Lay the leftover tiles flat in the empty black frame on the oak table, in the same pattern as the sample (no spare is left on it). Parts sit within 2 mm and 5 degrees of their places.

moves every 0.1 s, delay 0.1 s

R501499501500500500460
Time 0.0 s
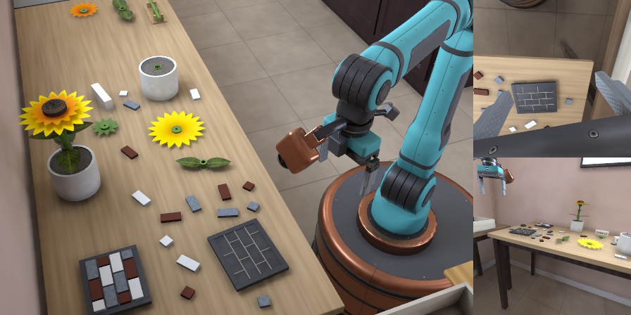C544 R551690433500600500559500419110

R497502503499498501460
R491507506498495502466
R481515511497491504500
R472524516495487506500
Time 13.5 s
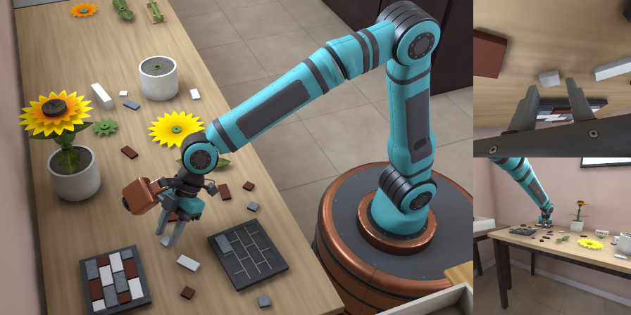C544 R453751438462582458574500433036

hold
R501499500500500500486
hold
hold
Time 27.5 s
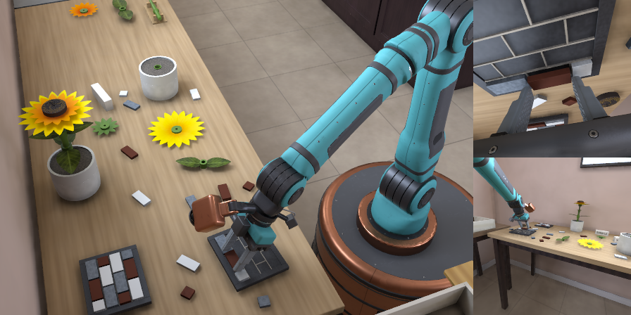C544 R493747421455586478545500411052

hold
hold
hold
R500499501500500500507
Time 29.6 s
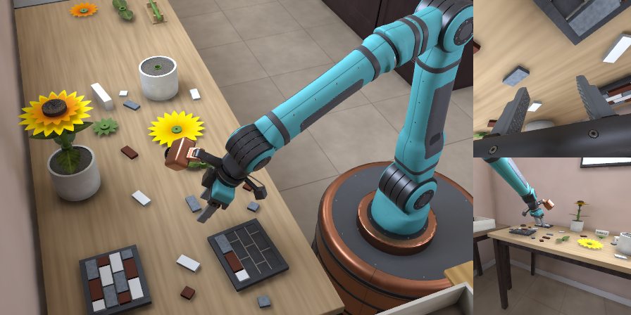C544 R473737455452588506487499401063

R472497556501527499500
R472497556500527499500
R472498556500527499500
R472498556500527500500
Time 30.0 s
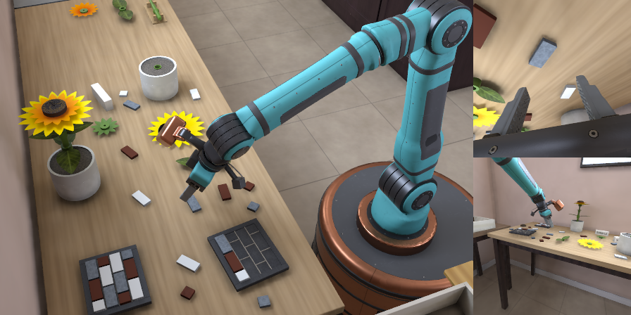C544 R463736474457588520457499410063

R473498556501527500500
R473498555501526500500
R473498555500526499500
R473499555500527499500
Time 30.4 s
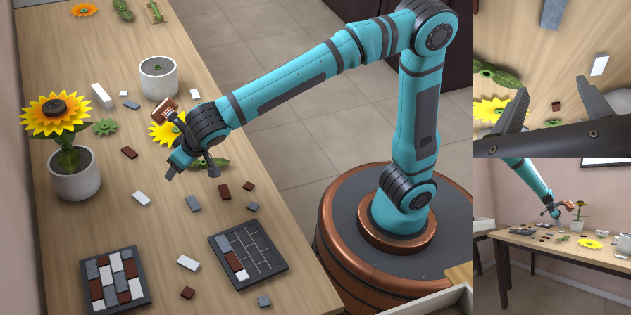C544 R456736488463588529437499423063

R473499555500527499500
R474499555500527500500
R474499555500527500500
R474499555500527500500
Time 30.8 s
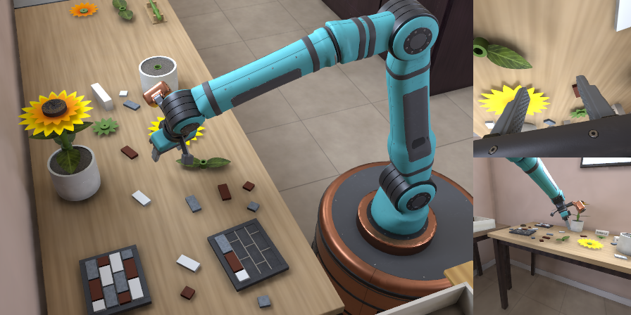C544 R446736507475589538416499446063

R474499554500526500500
R474499553500526500500
R474499553500526500500
R474499553500527499500
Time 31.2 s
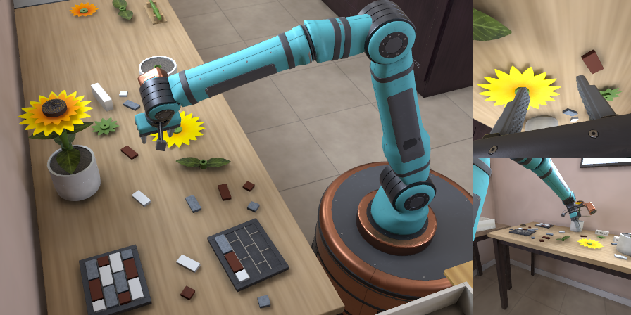C544 R439737521485589542405499468063

R474500553500527499500
R474500553500527500500
R474501553500527500500
R474501553500526500500
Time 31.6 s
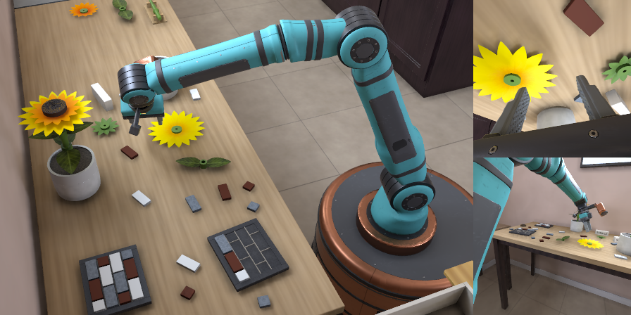C544 R430737536498590544400500496063

R474502553500526500500
R474502553500526500500
R474503552500526500500
R474505552500527500500
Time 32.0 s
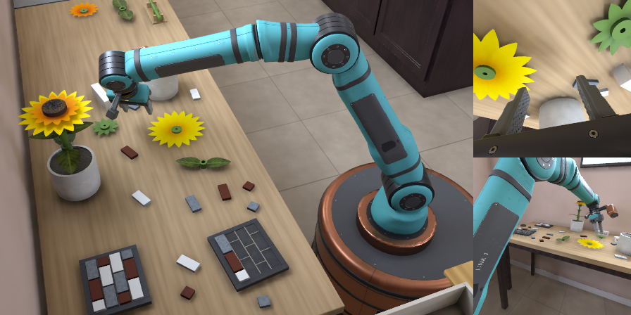C544 R422738552510590543403500523063

R475507549500526500500
R477508545500524500500
R480507539500520500500
R484505532500516501500
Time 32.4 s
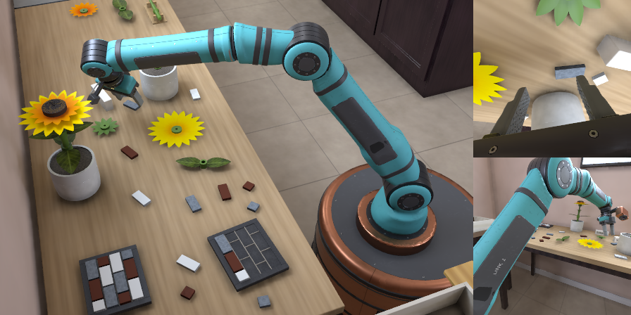C544 R414741566521590538412500547063

R489504523500512501500
hold
R498500506500503500500
hold
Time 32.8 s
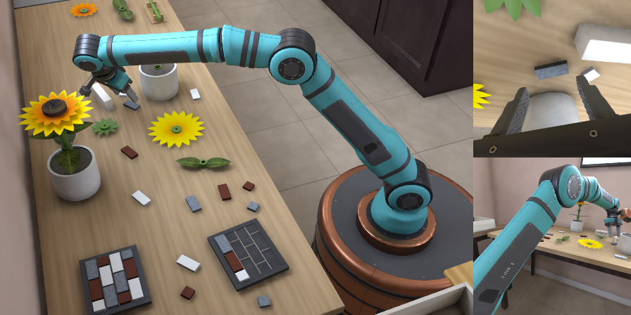C544 R411742572524590536417500556063

hold
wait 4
R502498499
hold
hold
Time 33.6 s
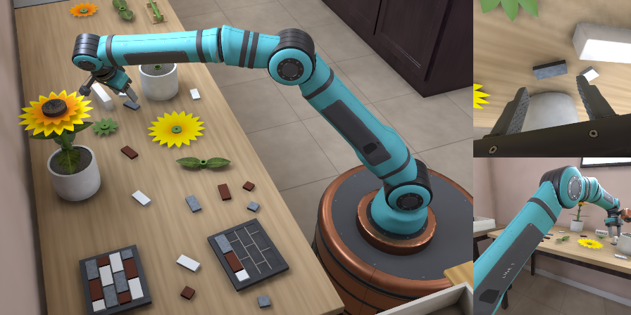C544 R411742572524590536417500556063

R504506503
R507515507
R509522510
R509524510
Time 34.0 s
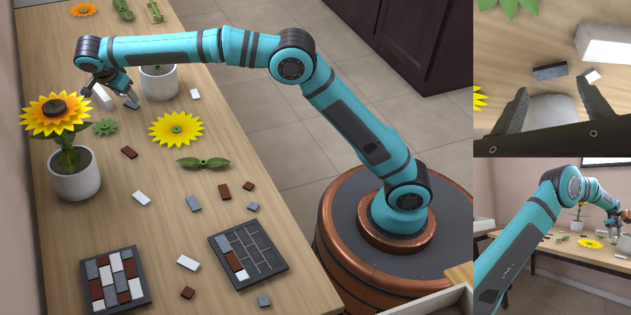C544 R412746573524590536417500556063

R507520508
R506514506
R504507504
R503503502
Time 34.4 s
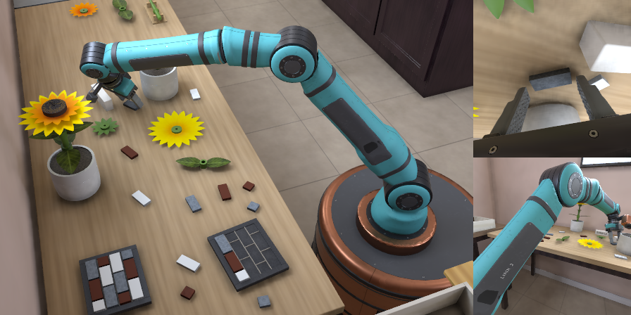C544 R413751576524590536417500556063

hold
R501499500500500500487
hold
hold
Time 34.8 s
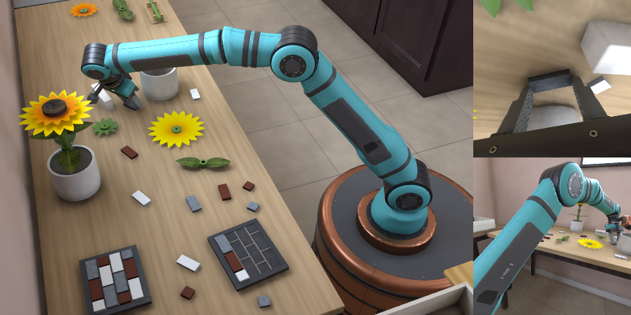C544 R414752576524590536417500556052

hold
R501497500
R501493500
R502487498
R507481490500496500500
R513476480500490501500
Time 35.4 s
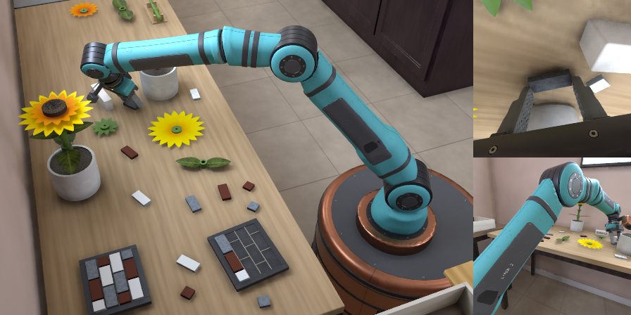C544 R414750576524590536417500556052

R520472467500483501500
R525471456500478501500
R529474449500475500500
R530480446500474500500
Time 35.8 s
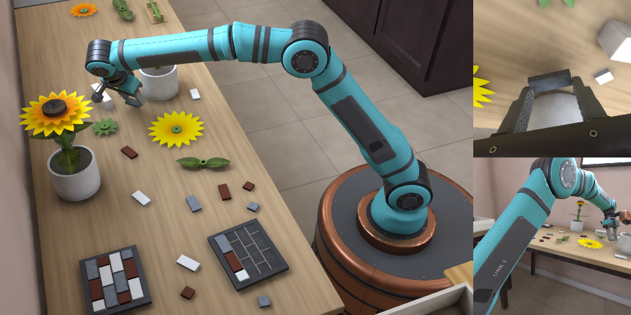C544 R419743566518590539409500541052

R531485445500474500500
R531489444500474500500
R532491444500474500500
R532493443500473500500
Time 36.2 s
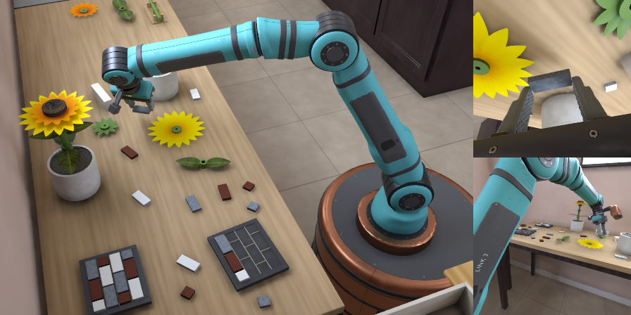C544 R428738550507590543401500515052

R532494444500473500500
R532495444500473500500
R532495443499473500500
R532496443499473500500
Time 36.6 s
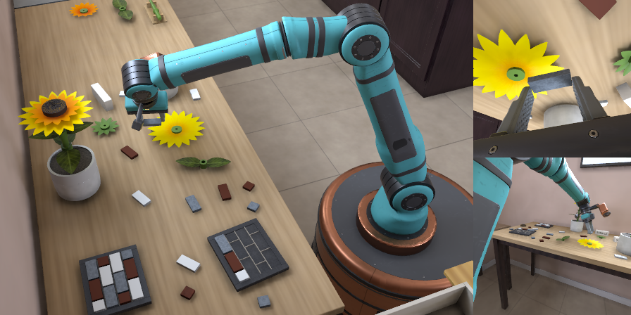C544 R439737531493590543401500484052

R532496443499473500500
R532497443500474500500
R532497442500474500500
R532498442499474500500
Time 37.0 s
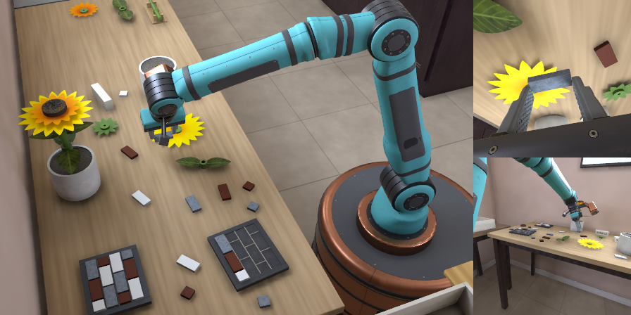C544 R447737516483590540408500460052

R532498443499473500500
R532498443499473500500
R532498443499473500500
R532498442499473500500
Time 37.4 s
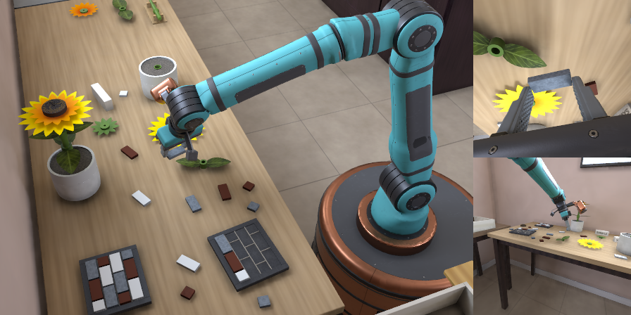C544 R456736499473590534423500436052

R532499442500473500500
R532499442500473500500
R532499442500473500500
R533499442499473500500
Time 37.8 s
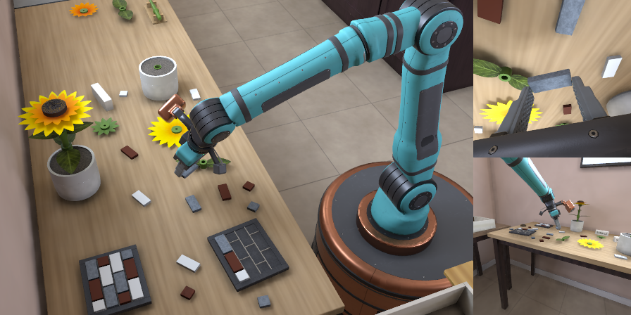C544 R467736480464590524447501415052

R533499442499474500500
R533499442499474500500
R532499442499474500500
R533500442499473500500
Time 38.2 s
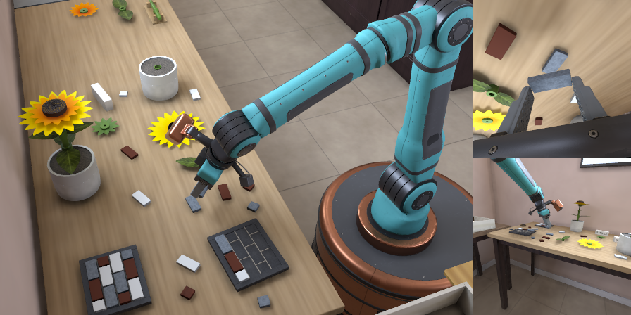C544 R475736465459590514468501405052

R533500442499473500500
R533501441499473500500
R533501441499473500500
R533501442499473500500
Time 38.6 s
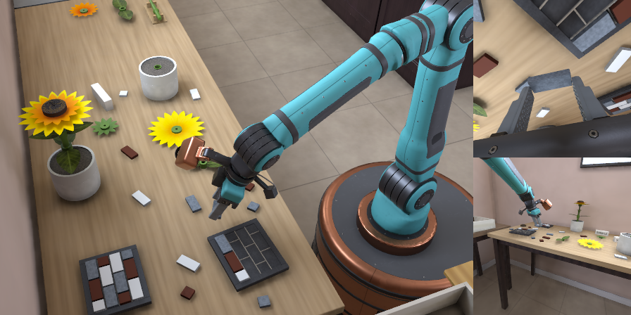C544 R487737445457590501499501400052

R533502442499473500500
R533503443499473499500
R531506446500475499500
R528508452500478499500
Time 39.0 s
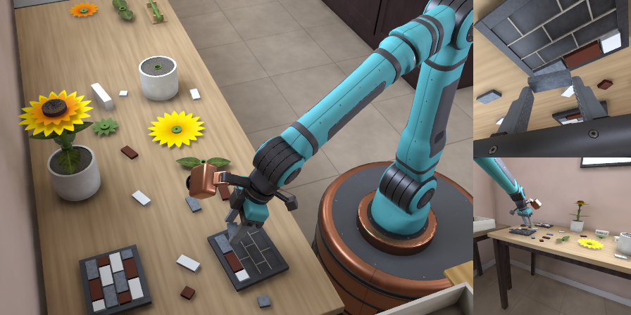C544 R497738428458590489527501404052

R522512462499482500500
R516516473499487500500
R509517484499491500500
R505515492
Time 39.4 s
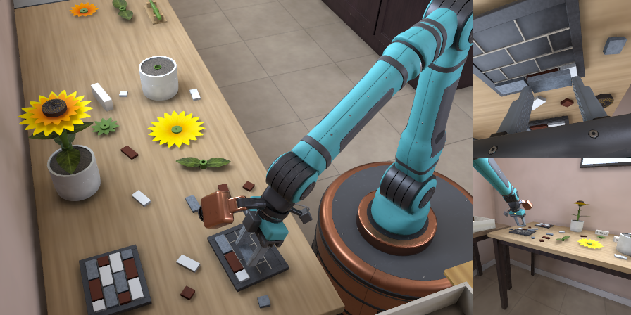C544 R502742418460590483541501409052

R502510497
R501505500
hold
hold
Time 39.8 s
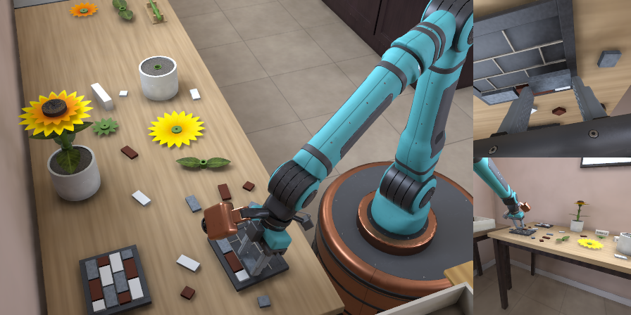C544 R503745417461590481544500410052

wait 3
R500499501
R500499502
hold
hold
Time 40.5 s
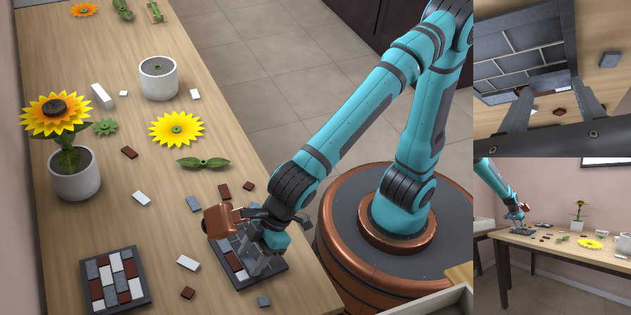C544 R503745417461590481544500410052

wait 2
R501503501
R501506501
R501508501
R500507501
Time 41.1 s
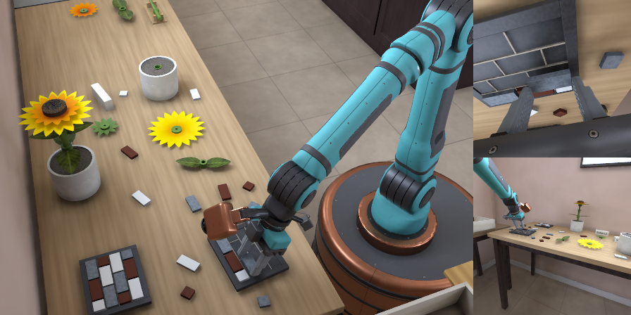C544 R503747417461590481544500410052

R500505500
R500503500
R500502500
hold
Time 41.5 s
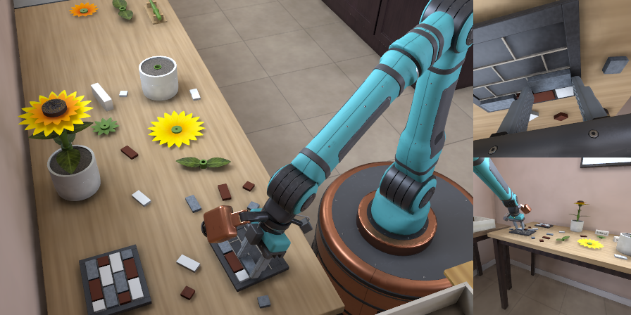C544 R503749417461590481544500410052

hold
hold
R500499501500500499508
hold
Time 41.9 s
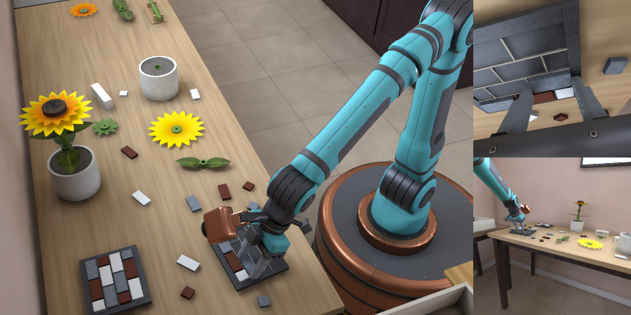C544 R502749417461590481544500410060

hold
hold
R501495500
R501489500
R496482499500497501476
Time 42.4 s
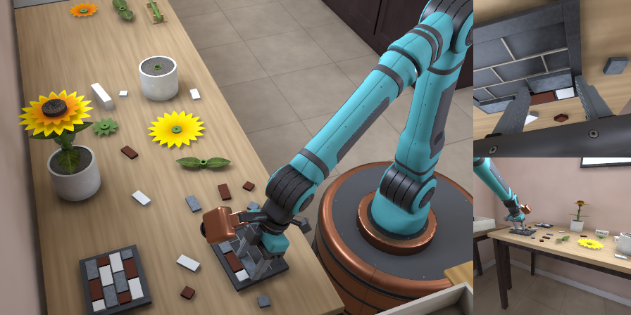C544 R502749417462591481544500410060

R488476497499492502500
R478476494498487503500
R469481490497482504500
R462487488496479505500
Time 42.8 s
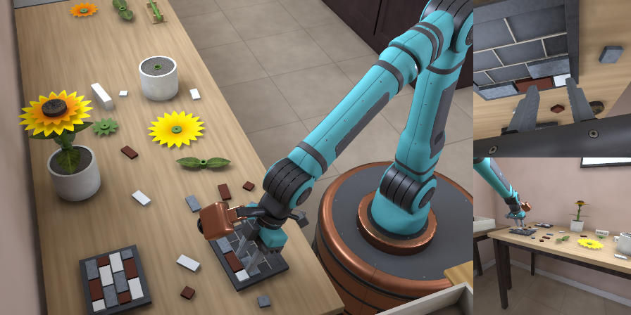C544 R499742416462590477551500414036

R458493487496477505500
R457495487496476506500
R457498487495476505500
R459499488495476505500
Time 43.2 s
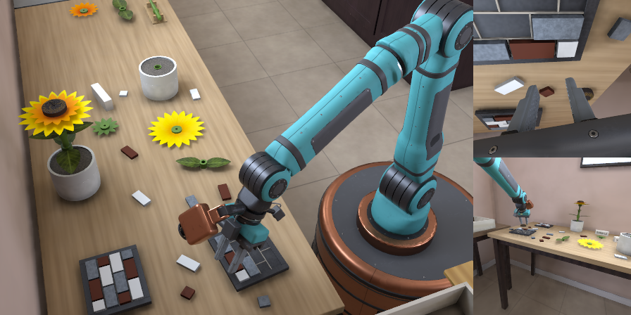C544 R486740412465587465570500429036

R462501489495478504500
R467503491496481504500
R473504492496485503500
R481504495497489502500
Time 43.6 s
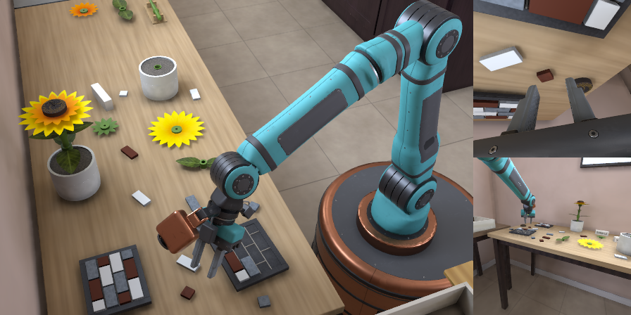C544 R475741408471584454584500446036

hold
R496501499
hold
hold
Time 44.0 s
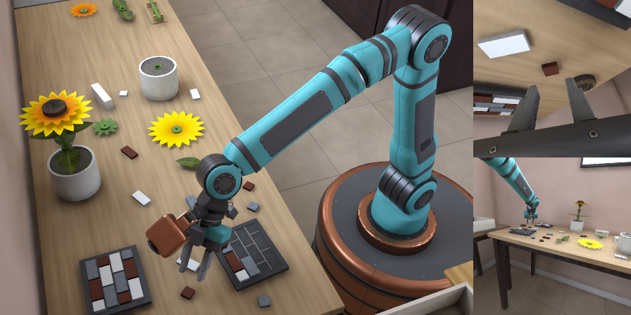C544 R471742407473582450588500453036

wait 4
R502499500
hold
hold
R498506495
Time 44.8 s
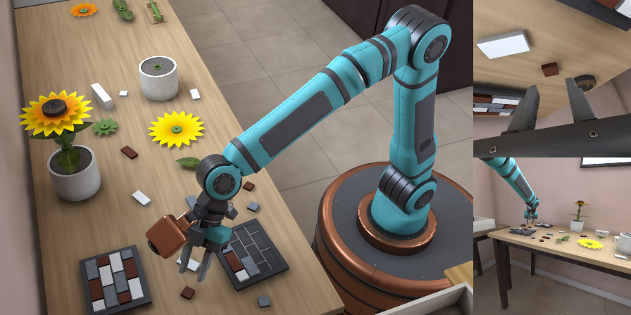C544 R471743407473582450588500453036

R495514491
R493521487
R493523486
R494519489
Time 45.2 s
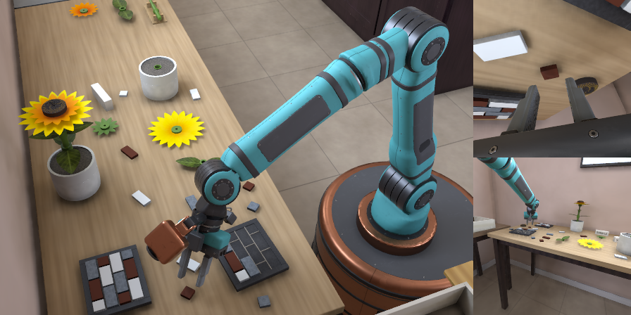C544 R470747404473582450588500453036

R496514491
R498508495
hold
hold
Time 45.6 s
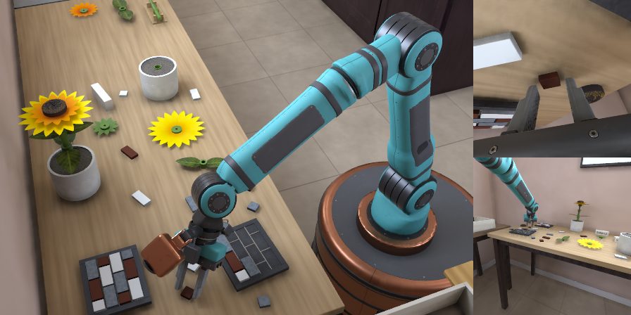C544 R469751402473582450588500453036

R501499500500500500486
hold
hold
hold
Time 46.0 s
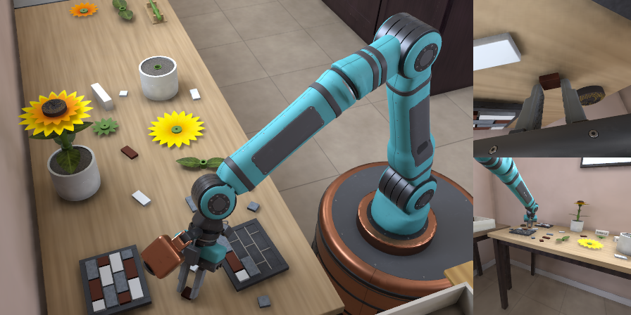C544 R469752401473582450588500453024

R500498500
R500493500
R501487501
R507477503500503500500
R515470506500506500500
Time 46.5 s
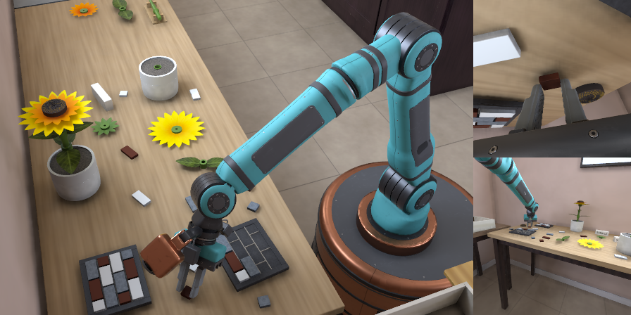C544 R469748402473583451588500452024

R531468511500513500500
R546470516500518500500
R557479520500523501500
R563486522500525501500
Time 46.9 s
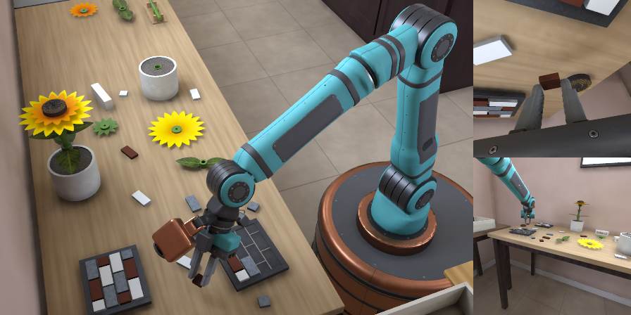C544 R479741406466583455579500439024

R565493523500526501500
R565497523500526500500
R561500523500524500500
R555504521500522500500
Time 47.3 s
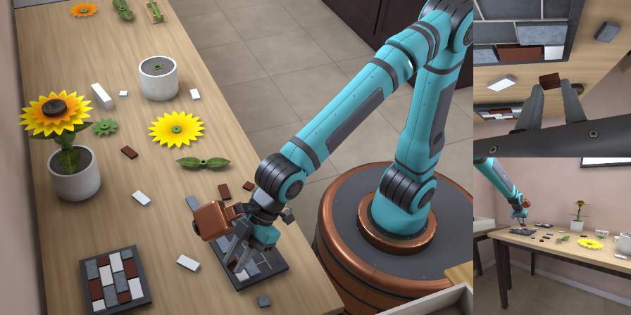C544 R499739412455582466561500420024

R544508517500518500500
R532513512500513500500
R520515507500509499500
R510514504
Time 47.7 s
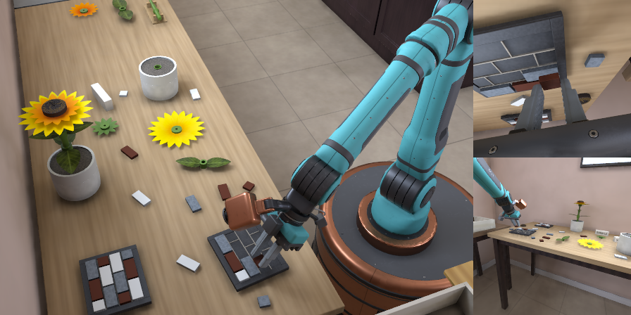C544 R510743417449582473547500412024

hold
hold
R501501501
hold
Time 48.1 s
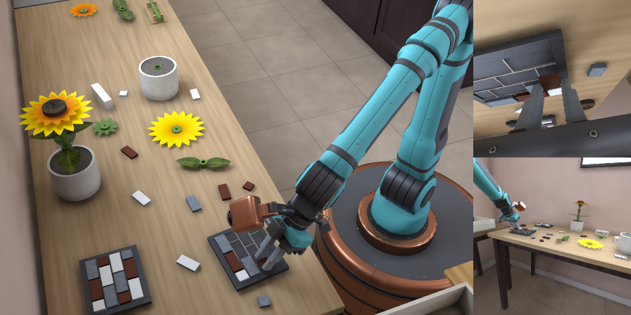C544 R511745417450583475545500411024

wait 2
R500503501
R500506502
R500508502
R500507501
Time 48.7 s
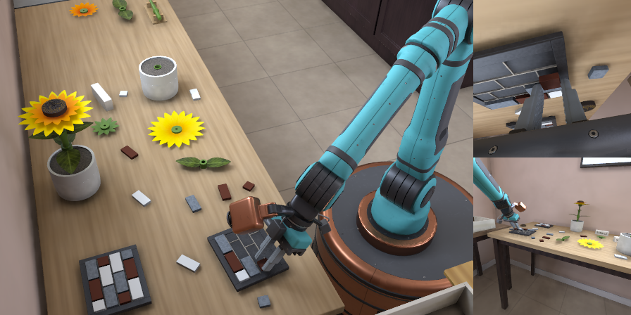C544 R511747417450583475545500411024

R500505500
R500504500
hold
hold
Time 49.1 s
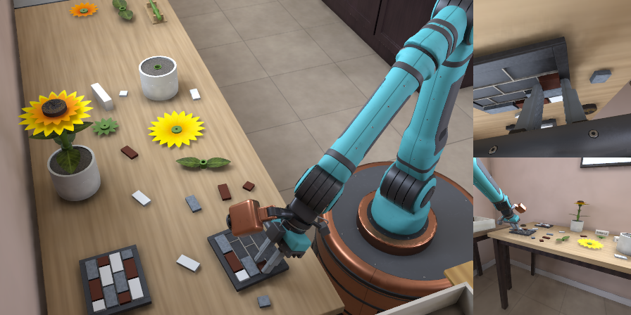C544 R511749417450583475545500411024

hold
hold
hold
R501499501500500500508
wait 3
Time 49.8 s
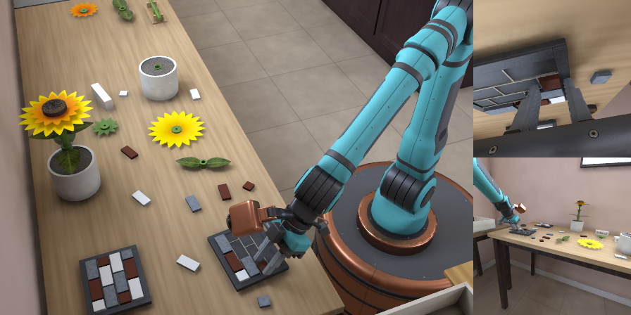C544 R511749417450583475545500411032

R500495500
R500489500
R500481506500499500504
R500474517500497500500
R500472532500493500500
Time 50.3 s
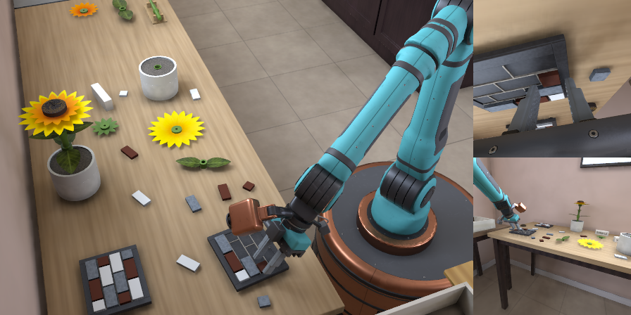C544 R511746418450583475545500411036

R499474548500490500500
R498480560500487499500
R498486568500486499500
R498491570501485499500
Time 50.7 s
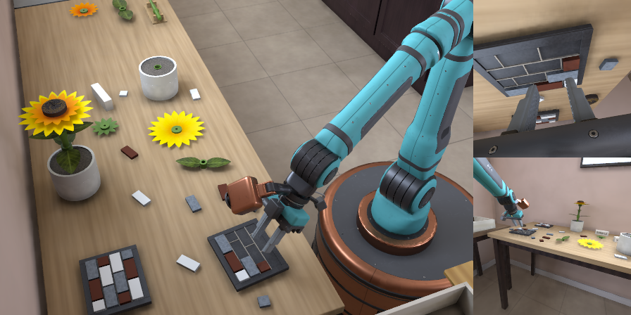C544 R510738434454583469556500417036

R498495571501485500500
R498498572501484500500
R498499572501484500500
R498500572501484500500
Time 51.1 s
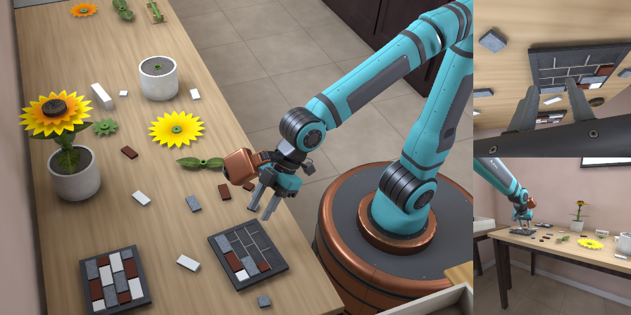C544 R509737453459583463567500425036

R499501572501484500500
R499504569501485500500
R499508563501486499500
R499510554501489499500
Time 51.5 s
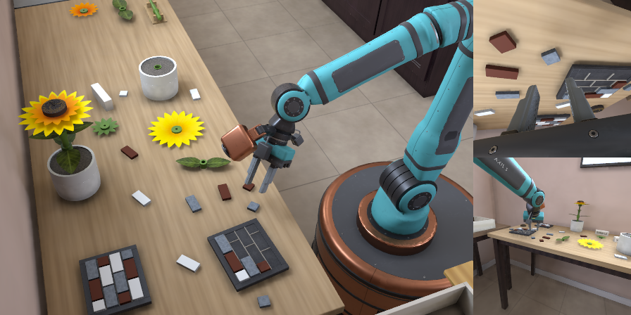C544 R508738474466584457578500437036

R499512543502491499500
R500510531502494500500
R501506518501496500500
hold
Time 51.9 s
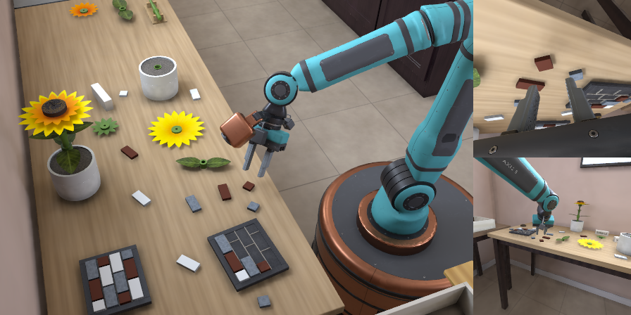C544 R507742487471584455583500445036

R501500503
hold
hold
hold
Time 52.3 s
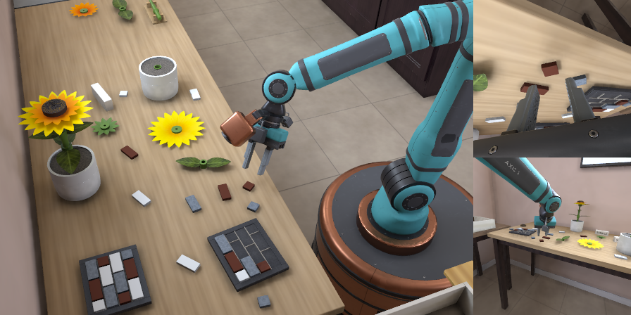C544 R507742488471584455584500446036

R498507496
R495516491
R492523488
R492524487
R494520489
